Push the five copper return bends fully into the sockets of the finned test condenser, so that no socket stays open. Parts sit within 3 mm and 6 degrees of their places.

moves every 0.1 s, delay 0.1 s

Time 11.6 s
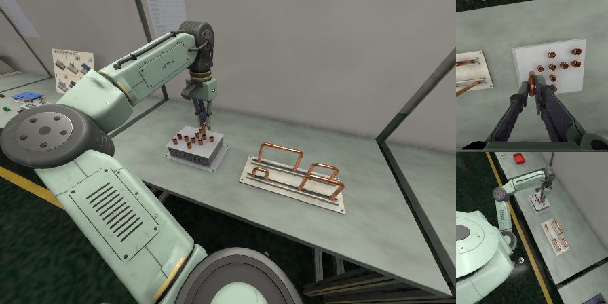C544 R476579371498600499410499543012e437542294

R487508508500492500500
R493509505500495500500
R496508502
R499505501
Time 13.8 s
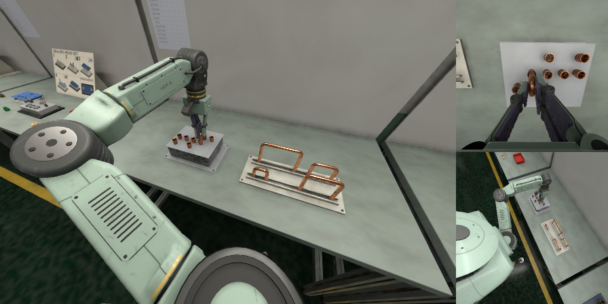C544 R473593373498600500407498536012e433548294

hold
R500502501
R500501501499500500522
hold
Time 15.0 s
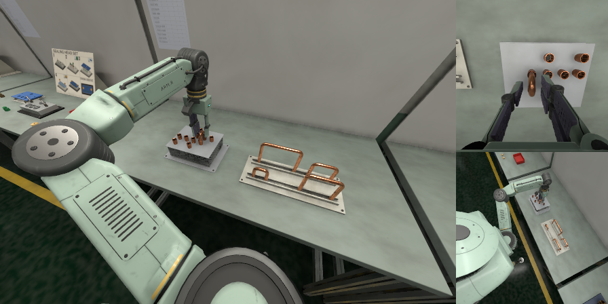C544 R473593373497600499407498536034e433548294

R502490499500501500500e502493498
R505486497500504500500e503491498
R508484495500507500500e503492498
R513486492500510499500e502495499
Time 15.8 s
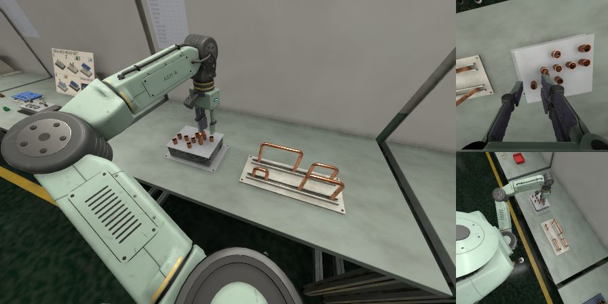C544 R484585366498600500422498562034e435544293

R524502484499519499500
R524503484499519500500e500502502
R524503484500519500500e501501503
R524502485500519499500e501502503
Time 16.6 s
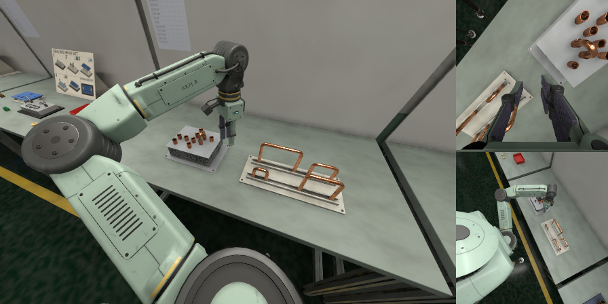C544 R504587352499600500466500594034e436548297

R524502484500519500500e506502508
R524502485500519500500e506501508
R524501485500518499500e507502509
R523502485499518499500e507503510
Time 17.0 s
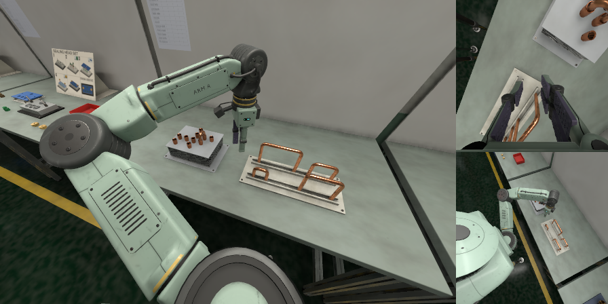C544 R514588346499600500493500600034e438549301

R524502484499519499500
R523502484499519499500
R523503484500519499500
R521506487500517500500
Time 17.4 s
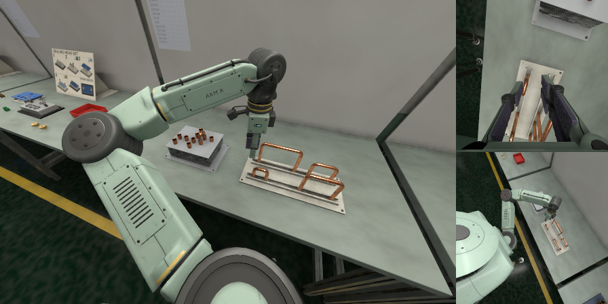C544 R522589340500600500517500599034e442551306

R520508488500515500500e510503511
R515510491500511500500e506503507
R510511493500508499500
R506510496499505499500
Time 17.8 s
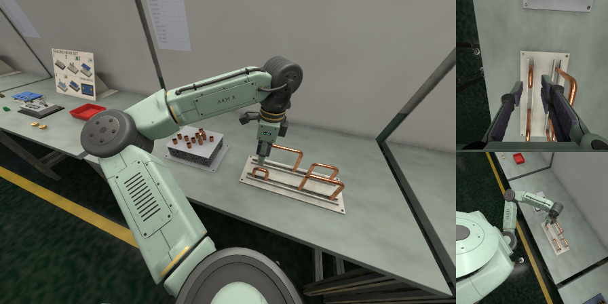C544 R529592336500600500534500594034e445552309

R503509498
R501506499
hold
hold
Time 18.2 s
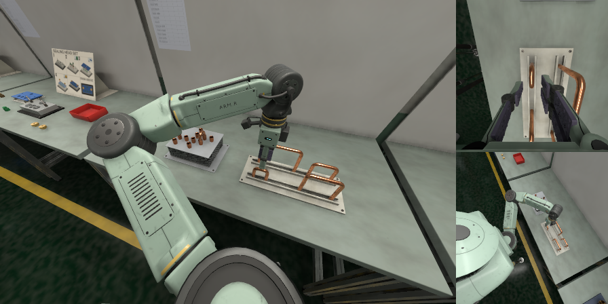C544 R530595335500600499536501593034e445554310

hold
R500502500
R500505500501500500500
R499512500
R499518500
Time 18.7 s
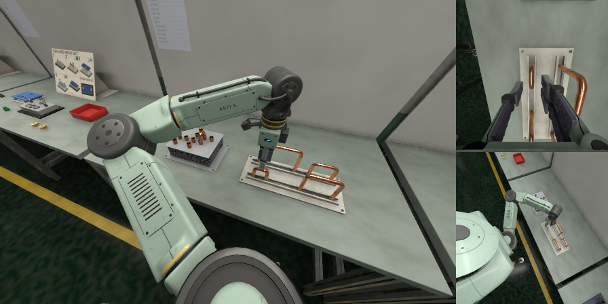C544 R529597335500600500536500593034e444555310

R499521500500500501500e497508501
R500519499e497505500
R500512499
R500506500
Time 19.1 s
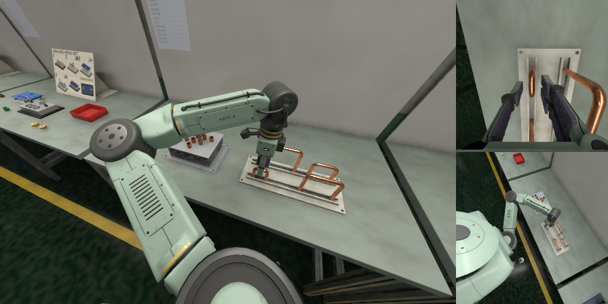C544 R529605335499600500536500593034e444558310

hold
hold
R500500500500500500466
hold
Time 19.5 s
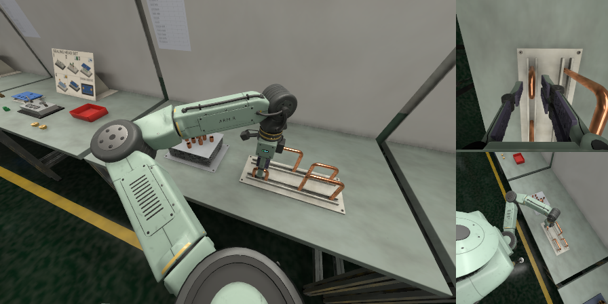C544 R529606335499600500536500593033e444558311

hold
hold
hold
hold
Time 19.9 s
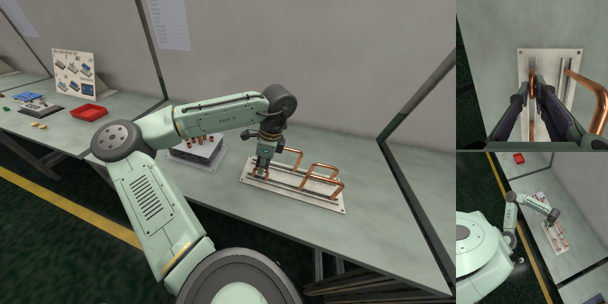C544 R529606335499600500536500593012e444558311

hold
hold
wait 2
R500499500
R500497500
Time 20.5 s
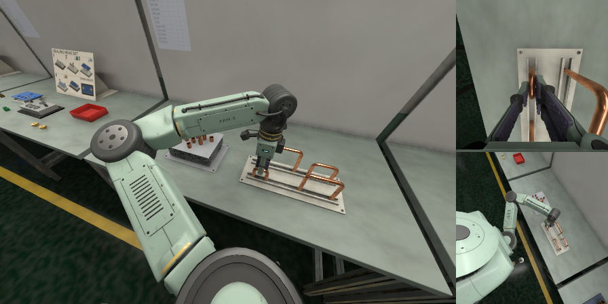C544 R529606335499600500536500593012e444558311

R500492500
R500485500
R498476501500499500500
R494469503500498500500e499485494
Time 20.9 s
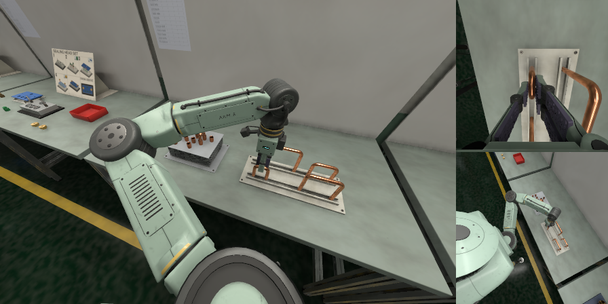C544 R529600335500600500535500594012e444556310

R486466508500496500500e496484490
R479467513500493500500e492487487
R470472519500490500500e489491485
R462477523500488500500e487493483
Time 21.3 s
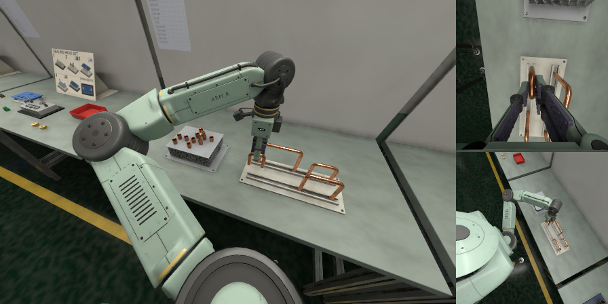C544 R521586341500600500526500596012e441551305

R457482526500486501500e486496483
R455484527501485501500e488496484
R454485528501485501500e489496485
R452486529500484500500e492495487
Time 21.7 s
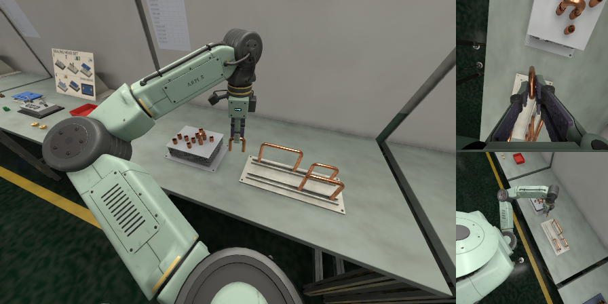C544 R502579352500600500506500600012e436549298

R453486529500484500500
R452486530501484501500
R454486529501485501500e500494496
R454486528501485501500e502492498
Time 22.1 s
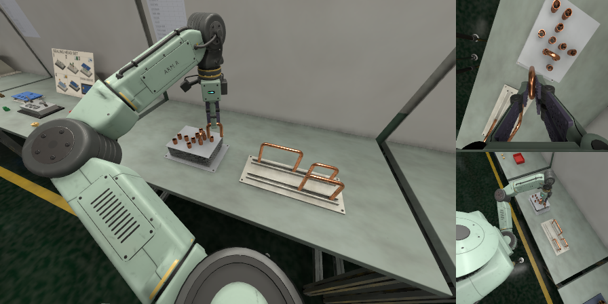C544 R482573364501600500483500599012e435548296

R455489527501485501500e504493501
R459494525501487501500e505495504
R468503521501489501500e503500504
R476511516501492501500e500505503
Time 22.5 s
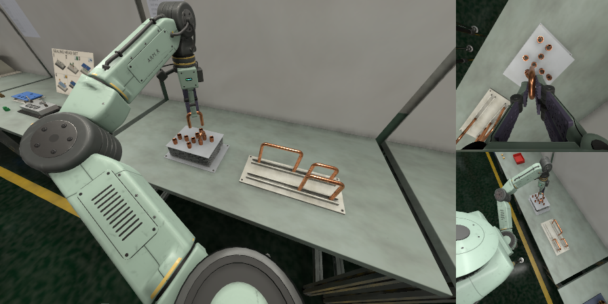C544 R465570374500600500464500593012e436546297

R484520511500495501500e497509502
R491523507500497500500
R497520503
R499515501
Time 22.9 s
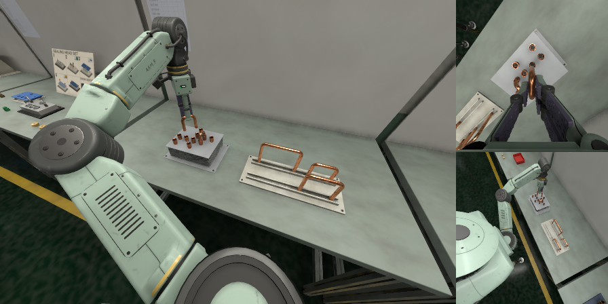C544 R461579377500600500459500591012e434550297

R500509500
R500504500
hold
hold
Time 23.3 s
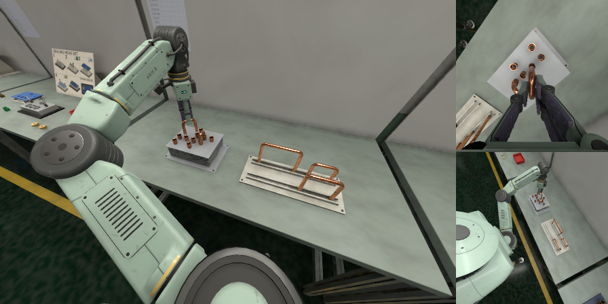C544 R460581377500600500459500591012e434552297

R500500500
hold
R500501500
R501503500500500501500
R500507500
R500510500
R500511500e497501496
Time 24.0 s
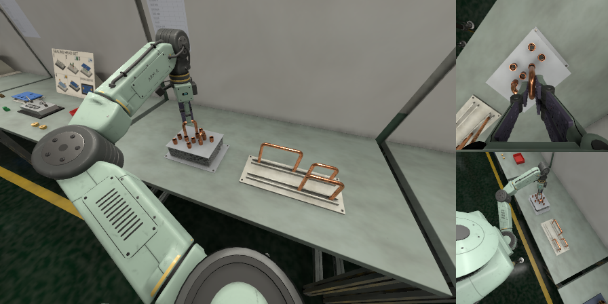C544 R461584377499600500459499591012e433553297

R500512500e498497495
R500511499e498496495
R500510500e498497496
R500506500e499498497
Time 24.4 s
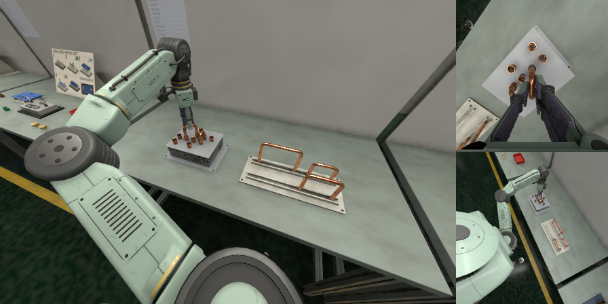C544 R461589377499600500459499591012e432552295

R500504500
hold
hold
R500502500
R500501500499500500522
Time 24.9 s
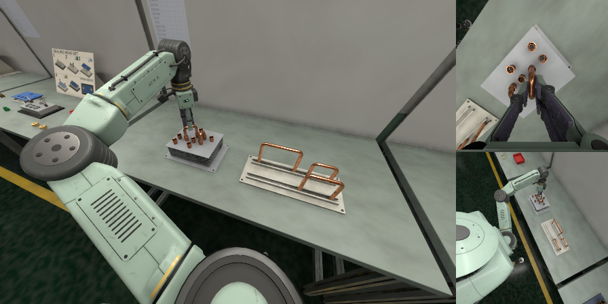C544 R460589377499600501459499591012e432551295

hold
hold
hold
hold
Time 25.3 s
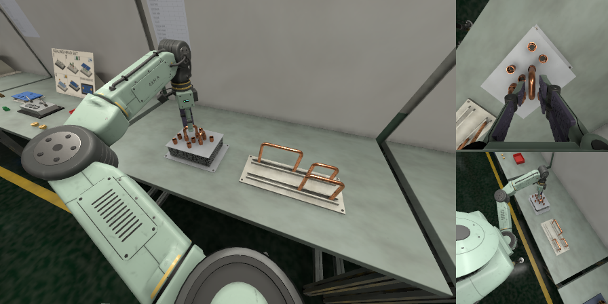C544 R460589377499600500459500591034e432551295

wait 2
R500499500
R500497500
R501493500
R503488499
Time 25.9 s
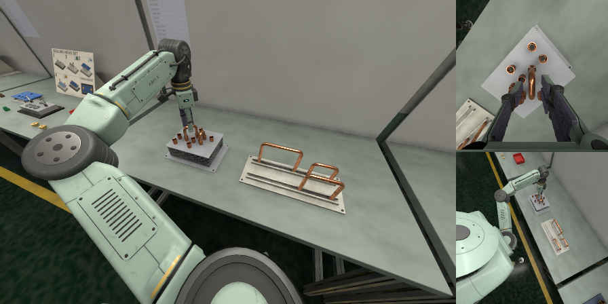C544 R461588377499600500459500591034e433551295

R508482497501501500500
R514479495500502500500
R524481492500504500500e507488503
R534487490500506500500e507489503
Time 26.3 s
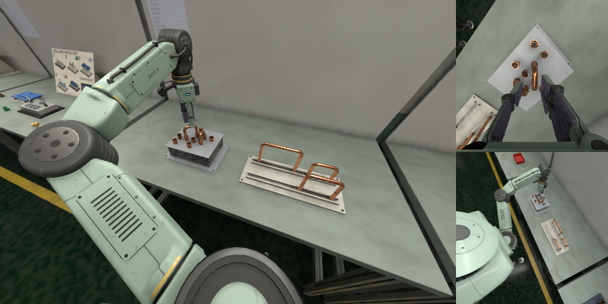C544 R465581376499600500461499592034e435547296

R542494486500508500500e506493503
R549498484499509500500e507496506
R552501483499509500500e508497508
R553503483500509499500e510497510
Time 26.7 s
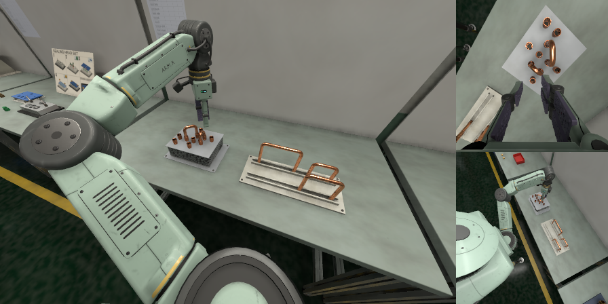C544 R483578370498600500472499596034e438545298

R553504482500510499500e512498512
R553503482499510499500e514499515
R554503483499509499500e517497517
R553504483499509499500e520496517
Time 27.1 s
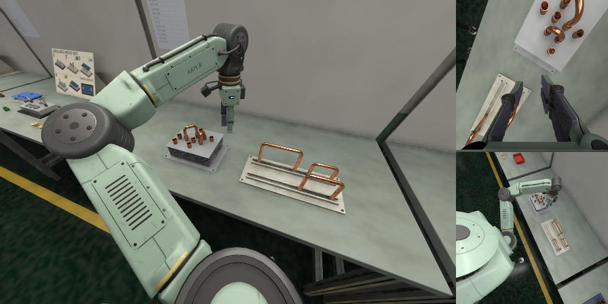C544 R506580362499600500486500599034e444544304

R553504482500510500500e522497518
R553503482500510500500e525497519
R555503482500510499500e528496519
R554504482499509499500e530496519
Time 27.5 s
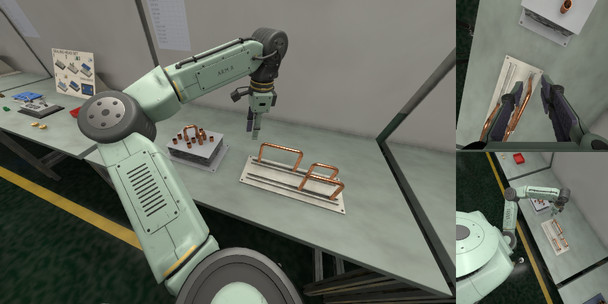C544 R528581355499600500500500600034e454542311

R553504482499509499500e533497519
R554503482500509499500e535497518
R554503483500510499500e538497517
R554503482500510499500e541497517
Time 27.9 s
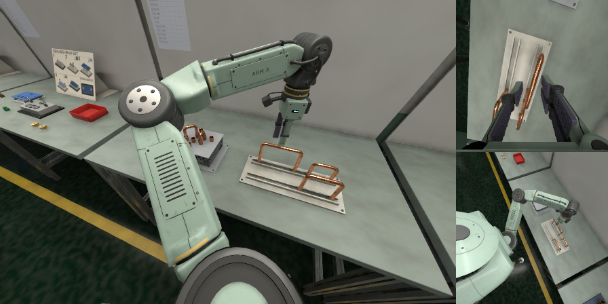C544 R550583347499600500513500599034e470540319

R552504483500509499500e542507519
R551504483500509499500e543515520
R548507484500509499500e542513516
R542508486500507500500e537506509
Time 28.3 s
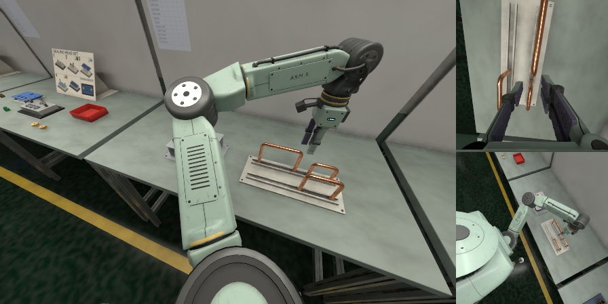C544 R572584340500600499527501596034e488544326

R532511489500506500500e529505506
R522512493500504499500e518505504
R513511496
R507509498500501499500
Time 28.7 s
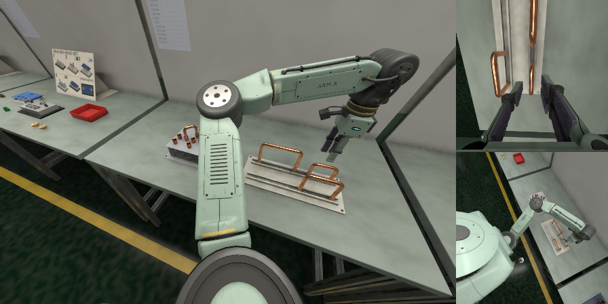C544 R585589336500600499534501594034e497546328

R502505499
R500503500
hold
hold
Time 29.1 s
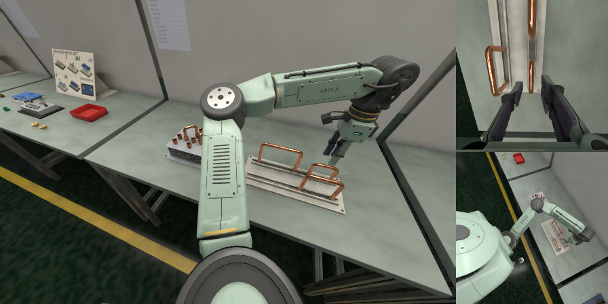C544 R586591335500600499534501594034e497547329

hold
R500502499
R500505499
R500512499501501500500
R500517499
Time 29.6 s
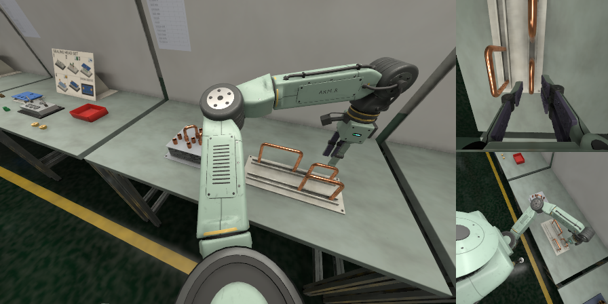C544 R586594335500600500535500594034e497548329

R500520499
R500519500e499506502
R499513500
R499506500
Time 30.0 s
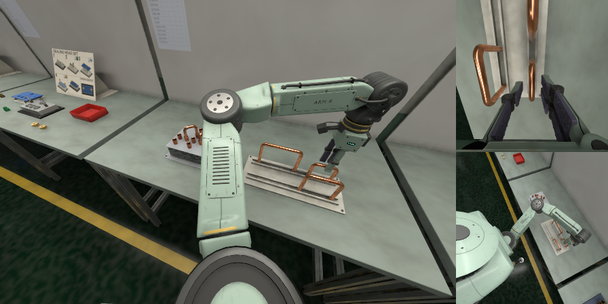C544 R586600335500600500535500594034e496550330

hold
hold
R500500500500500501466
hold
